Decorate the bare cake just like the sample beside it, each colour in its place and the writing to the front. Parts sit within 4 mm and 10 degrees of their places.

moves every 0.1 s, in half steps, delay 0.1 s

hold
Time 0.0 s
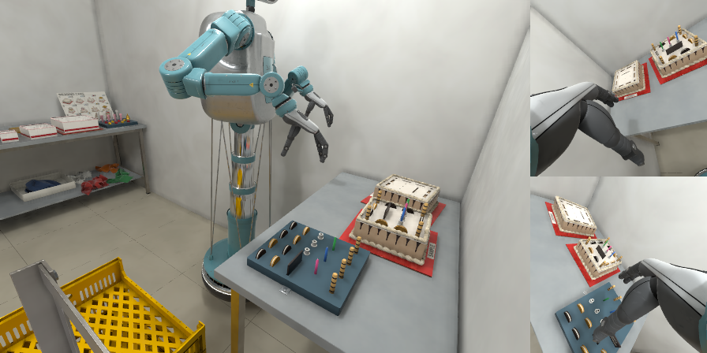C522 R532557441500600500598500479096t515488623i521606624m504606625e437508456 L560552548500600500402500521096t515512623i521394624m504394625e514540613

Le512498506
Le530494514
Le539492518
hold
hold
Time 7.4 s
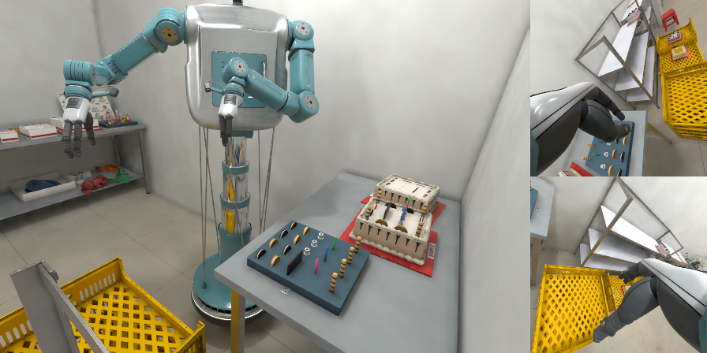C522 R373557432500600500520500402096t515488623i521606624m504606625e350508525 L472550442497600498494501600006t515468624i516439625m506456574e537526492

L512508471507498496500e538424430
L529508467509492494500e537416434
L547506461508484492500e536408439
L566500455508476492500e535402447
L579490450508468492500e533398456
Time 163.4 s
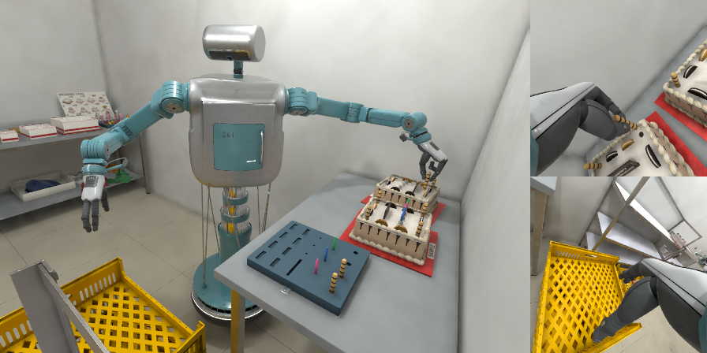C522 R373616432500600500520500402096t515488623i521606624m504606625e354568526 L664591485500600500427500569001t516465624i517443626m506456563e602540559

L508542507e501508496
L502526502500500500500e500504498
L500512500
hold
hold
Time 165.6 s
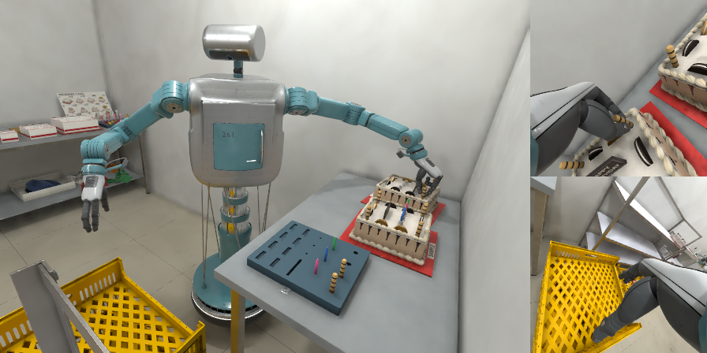C522 R373616432500600500520500402096t515488623i521606624m504606625e354568526 L664603486500600500428500569001t516465624i517443626m506456563e603540558

Li501510497m500499500
Lt501495499i501505499
Lt500501500i500500499m500501500
L500500500500498500500i500499500m500501500
Lt500502500i500499500
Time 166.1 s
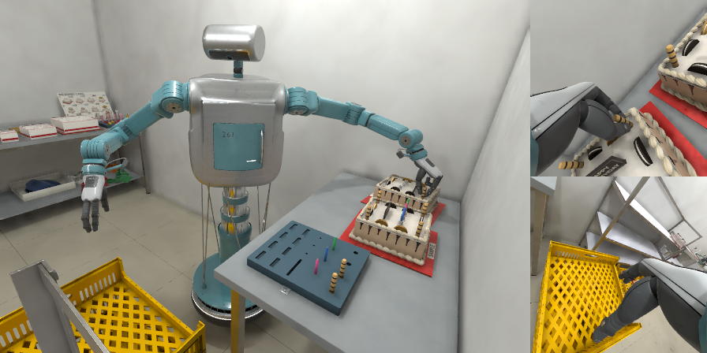C522 R373616432500600500520500402096t515488623i521606624m504606625e354568526 L664603486500600500427500569003t516467624i516442626m506456563e603540558

L500496500t500502500i500498500
L500488500t500503500i500497500
L500474500t500506500i499493499m500499504
L500460498t500504500m500501504
L492444492t500502500m500501508e499500504
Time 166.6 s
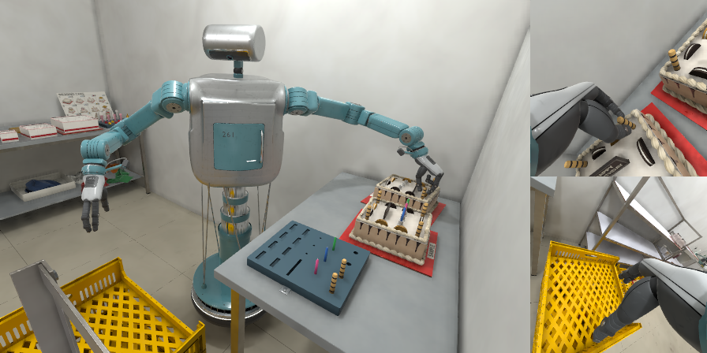C522 R373616432500600500520500402096t515488623i521606624m504606625e354568526 L664598486500600500427500568011t515472624i516436625m507456566e603540559

L482434482m500500505e498504502
L459440462m500500504
L438452442500498500500m500499503
L425468431
L422480427500498500500m500500502
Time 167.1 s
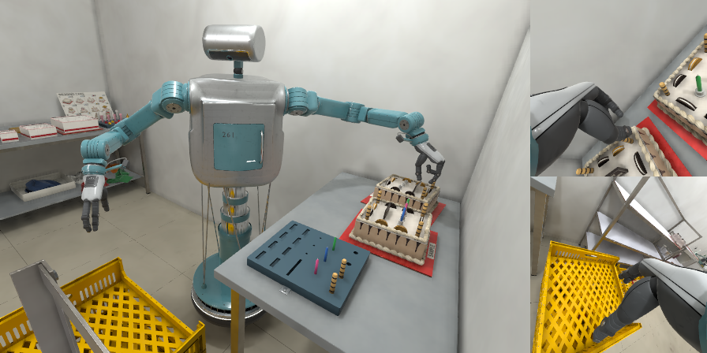C522 R373616432500600500520500402096t515488623i521606624m504606625e354568526 L652584474500600500426500568012t515472624i516434625m507456572e604538557

L422488427500496502500m500500502
L420494428500496502500
L420496428
L420498428500498500500
L420500428500496500500
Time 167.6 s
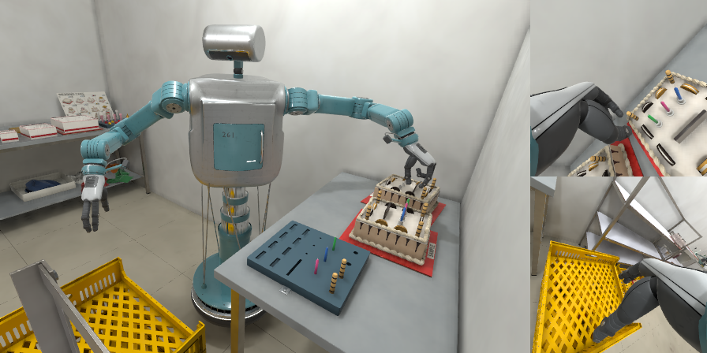C522 R373616432500600500520500402096t515488623i521606624m504606625e354568526 L629582453500600500424500565012t515472624i516434625m507456574e608531544

L422502425500496500500
L420502426498496500500
L420504428498496500500
L420506428500496502500e493466405
L422506425500496502500e482466400
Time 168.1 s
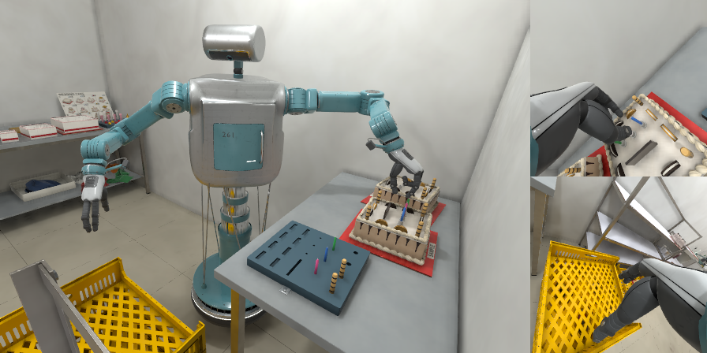C522 R373616432500600500520500402096t515488623i521606624m504606625e354568526 L608584433500600500422500562012t515472624i516434625m507456574e608522521

L422506425500496500500
L420508428
L420512428500498500500
L420512428498496500500e454492406
L420516428e447494407
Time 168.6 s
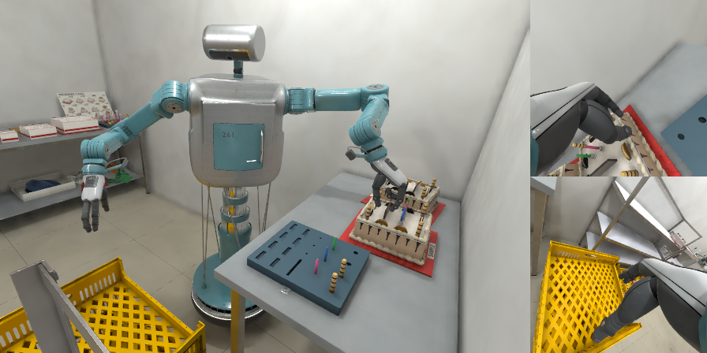C522 R373616432500600500520500402096t515488623i521606624m504606625e354568526 L587586414500600500420500560012t515472624i516434625m507456574e599518495

L423516429500498500500
L423522429500498500500
L423526429
L425534431498498500500
L430542436e422528433
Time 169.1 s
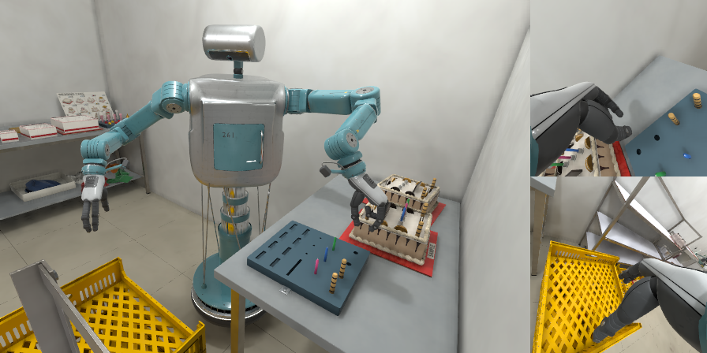C522 R373616432500600500520500402096t515488623i521606624m504606625e354568526 L568593397500600500419500558012t515472624i516434625m507456574e581522473

L441556448500498500500
L456566459
L476570477
L492566492
L500554500
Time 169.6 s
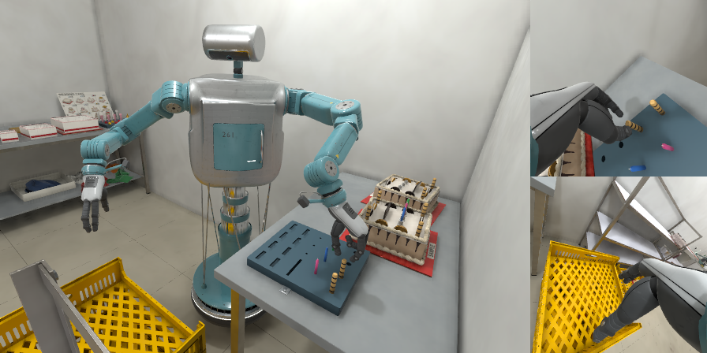C522 R373616432500600500520500402096t515488623i521606624m504606625e354568526 L558609387500600501418499558012t515472624i516434625m507456574e567533463

L500540502
L500524500
L502510500
L502504500
hold
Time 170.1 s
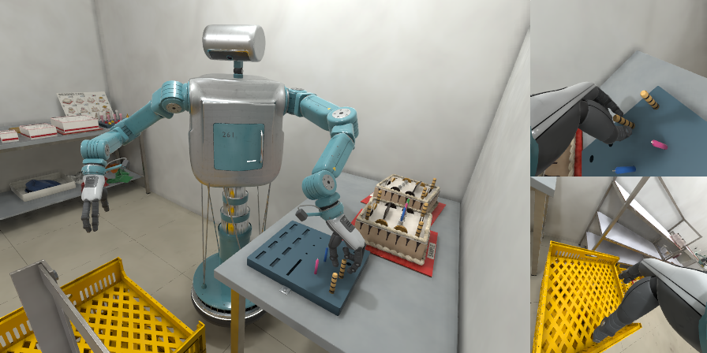C522 R373616432500600500520500402096t515488623i521606624m504606625e354568526 L558615388500600500418500558012t515472624i516434625m507456574e566537463

hold
hold
Lt500495500i500504500
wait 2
Lt500496500i500504500
Lt499496500i500504500
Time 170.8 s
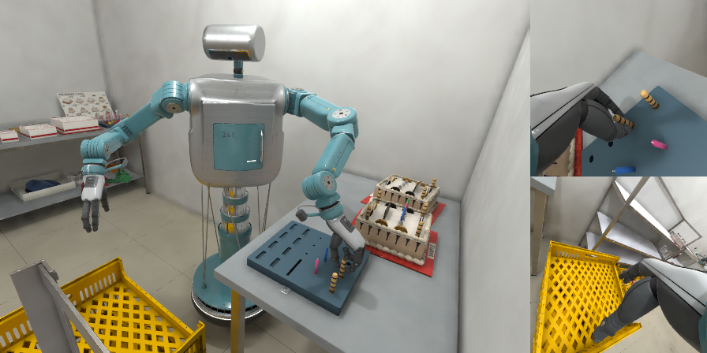C522 R373616432500600500520500402096t515488623i521606624m504606625e354568526 L558615387500600500418500558005t516467624i516438625m507456574e566537463

Lt499496500i500504500
Lt500495500i501504500
Lt500498499i500502499
Lt501494498i501506498m500500498
Lt501491496i501510496m500500497
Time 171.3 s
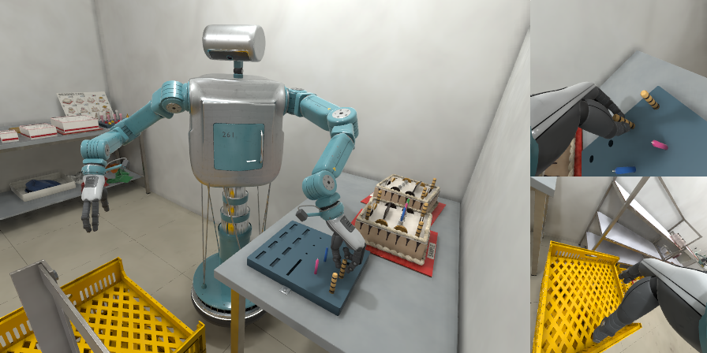C522 R373616432500600500520500402096t515488623i521606624m504606625e354568526 L558615387500600500418500558001t515465625i516440625m507456574e566537463

L500492500t501490497
L500476500t501490497m500500497
L500456502m500500497e511468502
L503438503m500500497e518456506
L509420512500498500500m500500497e527448510
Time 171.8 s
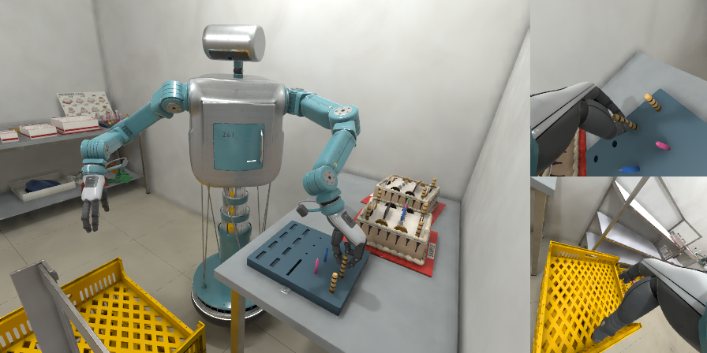C522 R373616432500600500520500402096t515488623i521606624m504606625e354568526 L559609388500600500418500558000t515464624i516442625m507456569e568531464

L518408525e542442523
L528408541500498500500m500500497e553440535
L539416557500496500500e562442550
L548428569m500500497
L554442578502496502500
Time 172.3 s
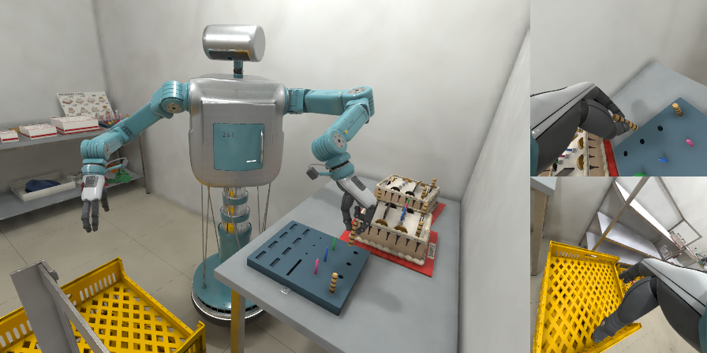C522 R373616432500600500520500402096t515488623i521606624m504606625e354568526 L566586398500600499417501556000t515464624i516442625m507456566e583516475

L558452583502496502500
L560462587502496500500m500499498
L561472589502494500500
L563478590e553498593
L566484592502496500500e549502600
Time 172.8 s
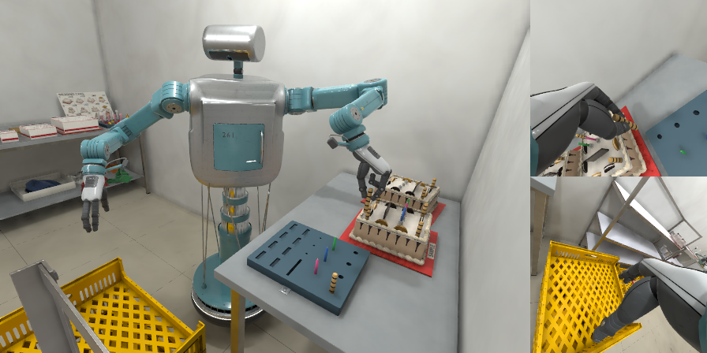C522 R373616432500600500520500402096t515488623i521606624m504606625e354568526 L581575421500600500415500552000t515464624i516442625m507455563e600513498

L564488592500494500500
L564492592500494500500
L564494592502494500500
L564496592
L564498592502496500500
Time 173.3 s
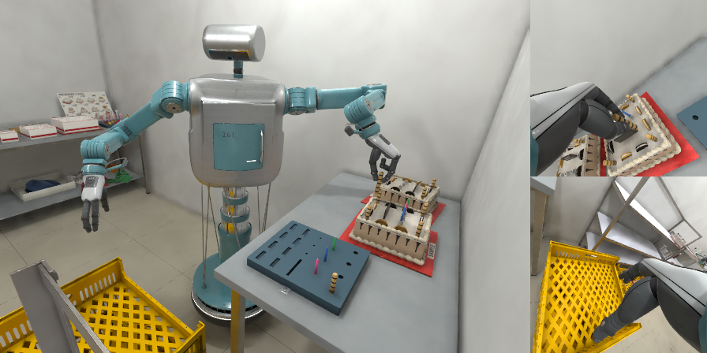C522 R373616432500600500520500402096t515488623i521606624m504606625e354568526 L598572445500600500413500549000t515464624i516442625m507455563e609521527

L566500592500494500500
L564504592500494500500
L564506592502494500500
L564506592502494500500e468566595
L564506592
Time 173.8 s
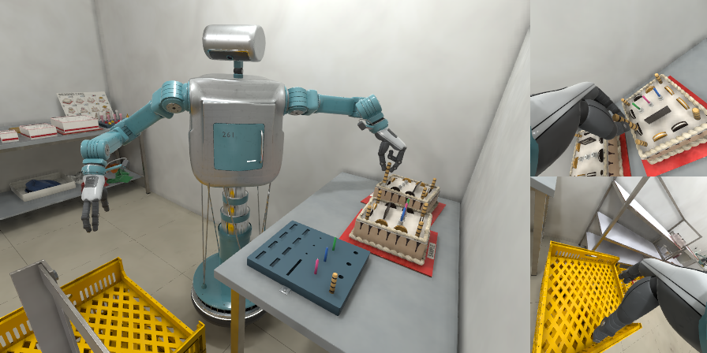C522 R373616432500600500520500402096t515488623i521606624m504606625e354568526 L615573470500600500410500545000t515464624i516442625m507455563e604537556

L564508592500496500500
L566508592502494500500
L564510592502494500500e452538562
L564512592500496500500e451534556
L563514590500496500500e454528549
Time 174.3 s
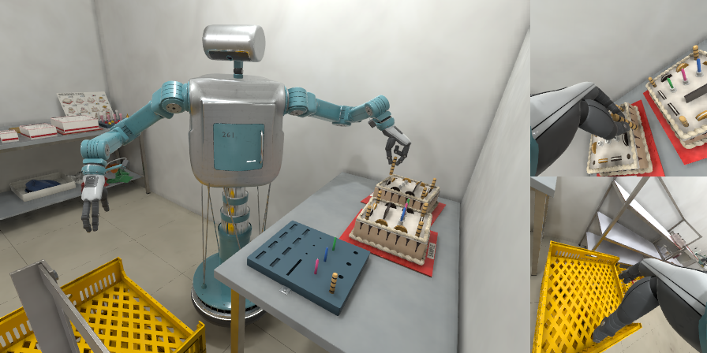C522 R373616432500600500520500402096t515488623i521606624m504606625e354568526 L634575497499600500409500541000t515464624i516441625m507455563e591549574

L563514590e460520540
L563516590500496498500e462518533
L564520592500496498500e467512528
L561524591502496500500e472510523
L560530587502496500500
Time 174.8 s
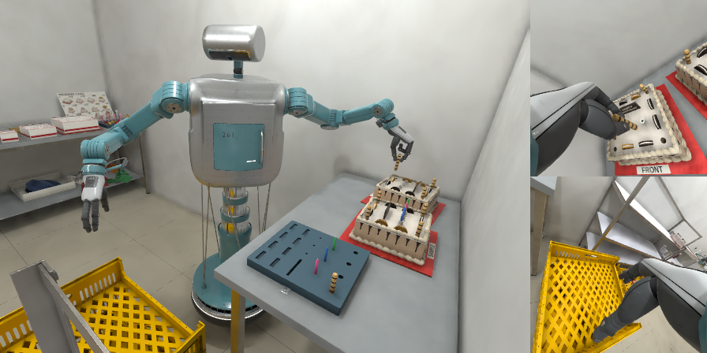C522 R373616432500600500520500402096t515488623i521606624m504606625e354568526 L649579519500600499407500538000t515464624i516441625m507455563e582553583

L557534582
L549540571
L539544555
L527544537
L515542519e493520495
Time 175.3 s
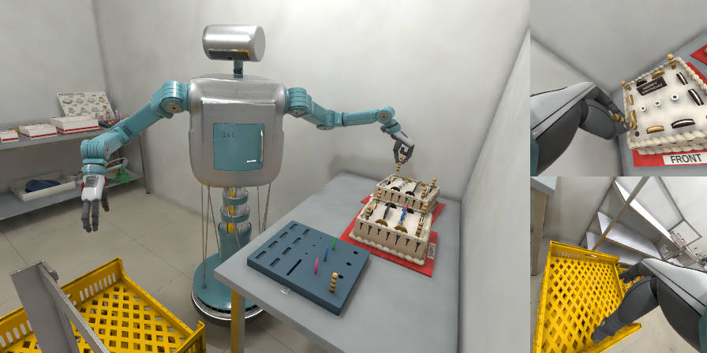C522 R373616432500600500520500402096t515488623i521606624m504606625e354568526 L662590538499600500407500537000t515464624i516441625m507455563e579555585

L504532509
L501518504
L500506500
hold
Lt502490497
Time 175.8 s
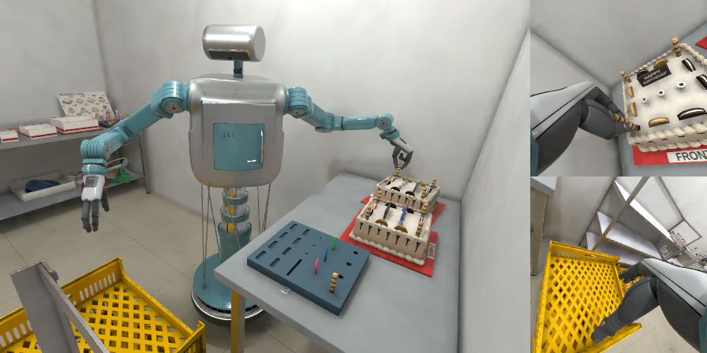C522 R373616432500600500520500402096t515488623i521606624m504606625e354568526 L663596540500600500407500537000t515464624i516441625m507455563e578557584

hold
hold
L500502500
L500506500
L500510500
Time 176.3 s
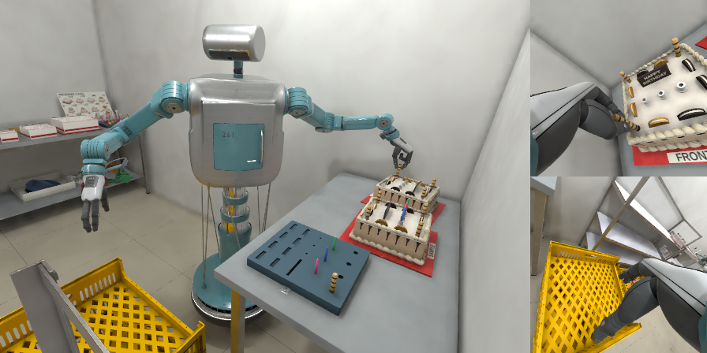C522 R373616432500600500520500402096t515488623i521606624m504606625e354568526 L663596540500600500407500537000t516464624i516441625m507455563e578557584

L500512500
L500512500
L500512500
L500512500
L500512498
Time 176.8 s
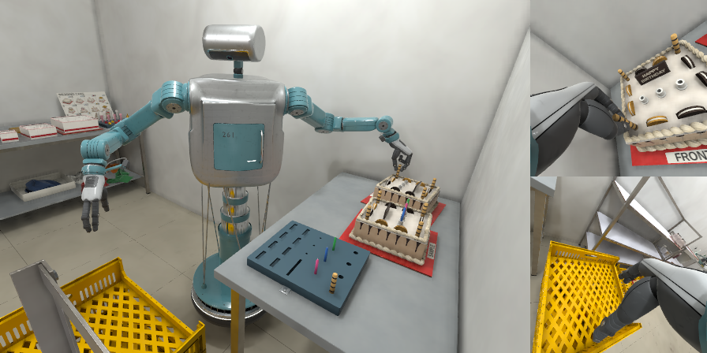C522 R373616432500600500520500402096t515488623i521606624m504606625e354568526 L663599540500600500407500537000t516464624i516441625m507455563e578558584

L498512498
L498512500
L500510500
L500510500
L500512500
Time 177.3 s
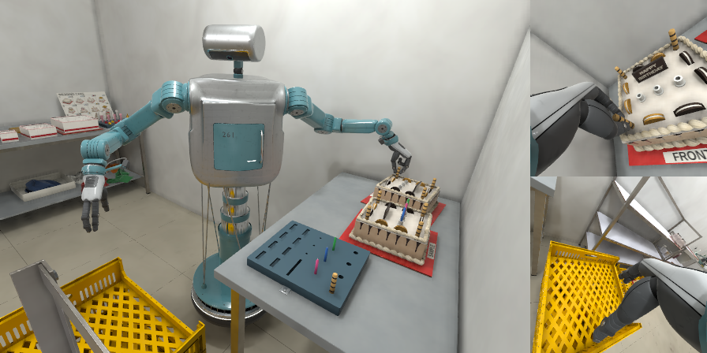C522 R373616432500600500520500402096t515488623i521606624m504606625e354568526 L663602539500600500407500537000t516464624i516441625m507455563e578559584

hold
L500504500
hold
hold
L500500500500498500500t501493498i501506498
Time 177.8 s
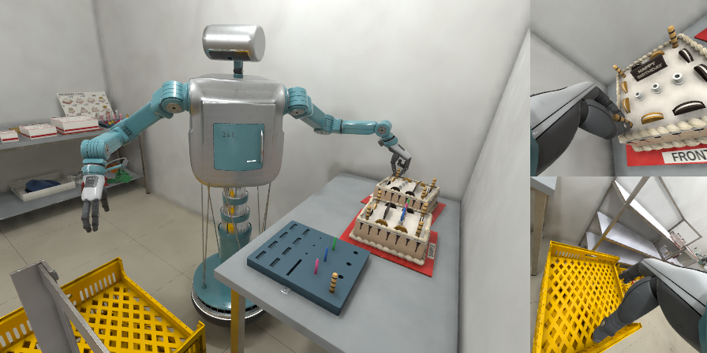C522 R373616432500600500520500402096t515488623i521606624m504606625e354568526 L663603539500600500407500537000t516464624i516441625m507455563e577560584

Lt500498500i500502500
Lt500501500i500499500
Lt500501500i500499500
L500496502t500502500i500498500
L500490502t500502500i500498500
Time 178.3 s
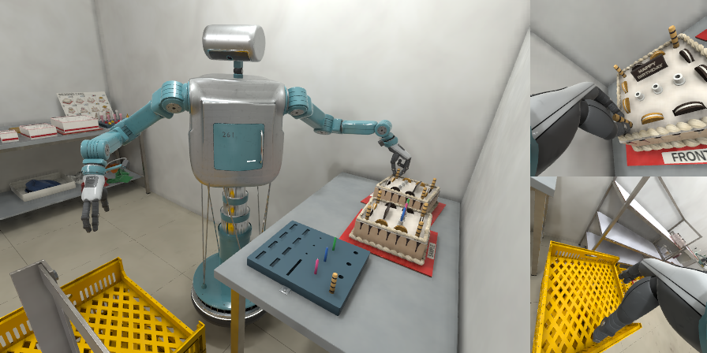C522 R373616432500600500520500402096t515488623i521606624m504606625e354568526 L663603540500600500407500536004t515466624i516439625m507455563e577560584

L500474500t500506500i499495500m500500502
L497456497m500501505
L491440486500502500500i500497500m500503506e507486503
L479434470500506500500i500499500m499500505
L460444441500508500500m499500504
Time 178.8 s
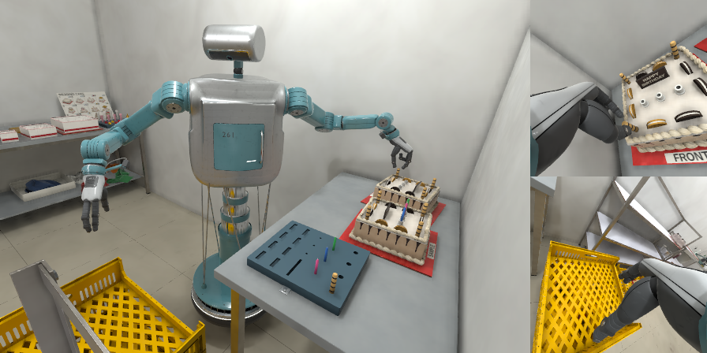C522 R373616432500600500520500402096t515488623i521606624m504606625e354568526 L659589535500600500408500538010t515471624i515435625m506457569e579556585

L445458418500510500500m499499504
L436472408500514500500m500499503e512500489
L434482404500516502500m500500502
L433488402498516502500m500500502
L433492402498516500500
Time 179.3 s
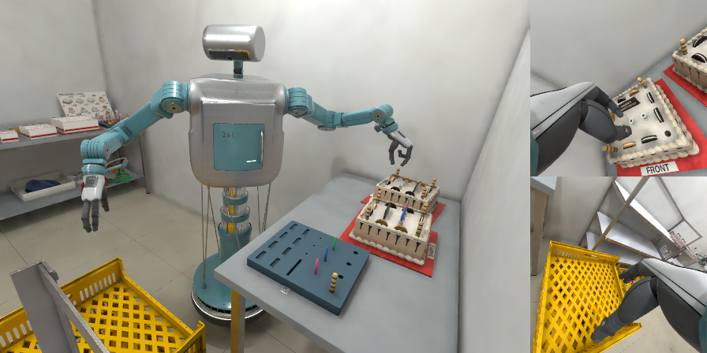C522 R373616432500600500520500402096t515488623i521606624m504606625e354568526 L644583513500600500412500548011t515471624i515434625m506456572e583554582

L433494402500518500500m500500502e532492470
L433496402500518500500e537492463
L433498402500520502500e542486458
L433498402498520502500e544480451
L434500404498522500500e545474445
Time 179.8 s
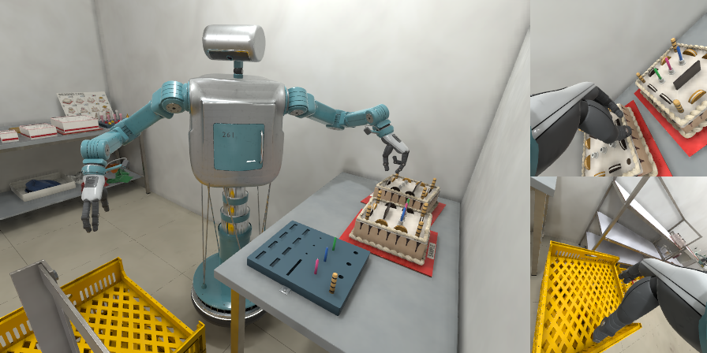C522 R373616432500600500520500402096t515488623i521606624m504606625e354568526 L626582486500600500422500563011t515471624i515434625m506456574e593551572

L434500404498522500500e546466439
L433502402500522500500e548458430
L435502402500522500500e548440422
L435504404500522500500e544424412
L434504404498522502500
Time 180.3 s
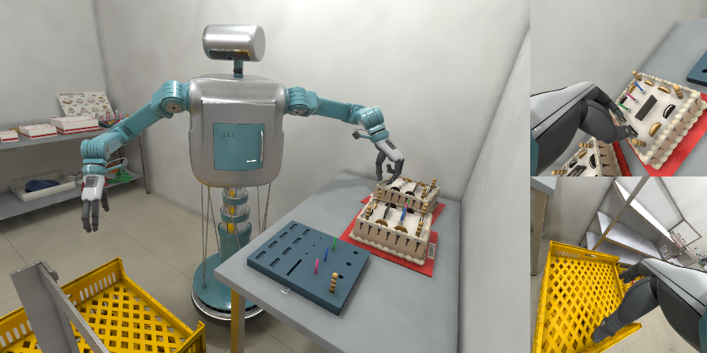C522 R373616432500600500520500402096t515488623i521606624m504606625e354568526 L609583461501600501436500577011t515471624i515434625m506456574e606536552

L431504403498522502500
L433504402498522500500
Re500500500 L431506403500522500500e504456388
L431506403498522500500
L431510403498520500500
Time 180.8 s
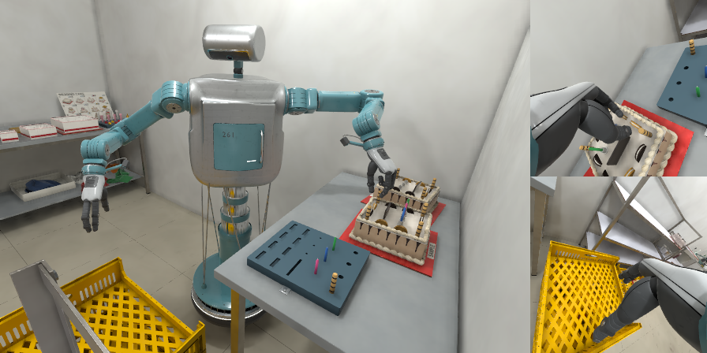C522 R373616432500600500520500402096t515488623i521606624m504606625e354568526 L590585435500600501453500588011t515471624i515434625m506456574e608523522

L435508402498520500500
L433510402500520500500
L434512404500518500500e458488397
L434514404498518500500e452490402
L434516404498516500500
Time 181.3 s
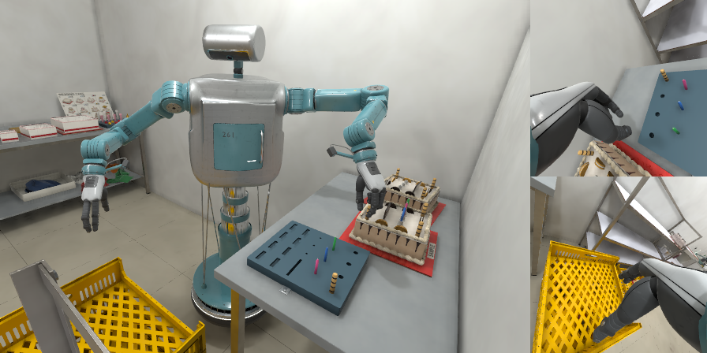C522 R373616432500600500520500402096t515488623i521606624m504606625e354568526 L573588409500600501469499595011t515471624i515434625m506456574e599519494

L435520404498516500500
L436524406498514500500
L436530408498512498500
L439536409498512498500
L447550420e416540435
